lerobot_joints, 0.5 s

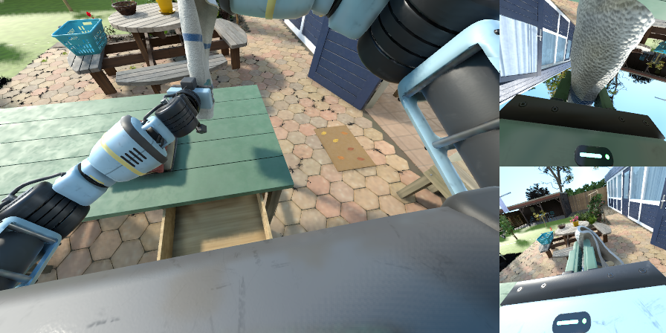R joints 131 4 -85 71 20 -66 -103, 714 35 1347, 100 6 0, 6 -100 1, 6. L joints 84 22 -65 92 -5 -52 66, 707 49 1057, 96 -23 -15, 23 97 -1, 37. Torso joints 438. Base. Head -10 55. Camera 167 -13 1339, 57 -10 -82, -17 -98 0
{"right_j1.pos": 131.0, "right_j2.pos": 4.3, "right_j3.pos": -85.1, "right_j4.pos": 70.8, "right_j5.pos": 20.3, "right_j6.pos": -65.8, "right_j7.pos": -103.0, "right_grip.pos": 5, "left_j1.pos": 84.1, "left_j2.pos": 21.7, "left_j3.pos": -64.8, "left_j4.pos": 92.5, "left_j5.pos": -5.0, "left_j6.pos": -52.3, "left_j7.pos": 66.3, "left_grip.pos": 33, "t1.pos": 438.2, "forward.pos": 0.0, "left.pos": 0.0, "turn_left.pos": 0.0, "pan.pos": -10.1, "tilt.pos": 54.9}

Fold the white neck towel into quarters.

{"right_j1.pos": 130.9, "right_j2.pos": 4.3, "right_j3.pos": -85.1, "right_j4.pos": 70.9, "right_j5.pos": 20.3, "right_j6.pos": -65.8, "right_j7.pos": -103.0, "right_grip.pos": 6, "left_j1.pos": 80.6, "left_j2.pos": 22.4, "left_j3.pos": -65.1, "left_j4.pos": 93.5, "left_j5.pos": -9.0, "left_j6.pos": -51.6, "left_j7.pos": 68.3, "left_grip.pos": 31, "t1.pos": 438.3, "forward.pos": -0.2, "left.pos": 0.1, "turn_left.pos": 0.0, "pan.pos": -9.9, "tilt.pos": 54.9}
